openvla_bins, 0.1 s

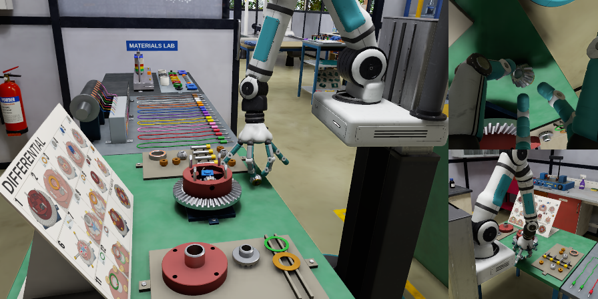R 99 66 1121, 4 99 12, 21 11 -97, 41, tips 0 -29 147, 113 -37 129, 17 23 147, -17 23 147, -111 -36 131. Base. Camera 513, 2 -93 -37

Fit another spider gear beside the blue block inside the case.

128 128 127 138 128 129 56 128 123 130 129 127 126 130 131 129 126 131 129 126 128 126 128 128 128
